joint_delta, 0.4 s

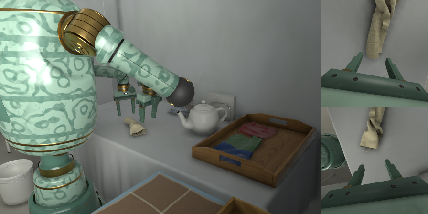R joints 51 33 -68 110 91 -105 11, 394 -92 97, -1 18 -98, 100 1 -1, 60. L joints 57 31 -74 90 90 -99 -28, 463 147 51, -2 -5 -100, -92 40 -1, 66. Torso joints 346. Base. Camera -332 -884 495, 68 66 -31, 69 -72 -5

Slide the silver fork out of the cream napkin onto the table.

L474482498456460541463500
